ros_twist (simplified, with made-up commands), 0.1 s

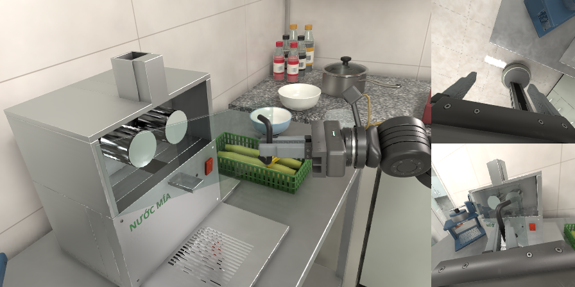R 484 -283 255, 98 21 -5, 21 -98 -1, 10. L 452 357 433, 0 0 -100, 0 -100 0, 110. Camera 333 199 548, 40 -78 -49, -90 -42 -7

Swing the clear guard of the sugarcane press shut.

right_twist: {linear: {x: 0.180, y: -0.127, z: 0.000}, angular: {x: -0.02, y: 0.05, z: 0.19}}
right_gripper: {position: 0.007}
left_twist: {linear: {x: 0.000, y: 0.000, z: 0.000}, angular: {x: 0.00, y: 0.00, z: 0.00}}
left_gripper: {position: 0.110}
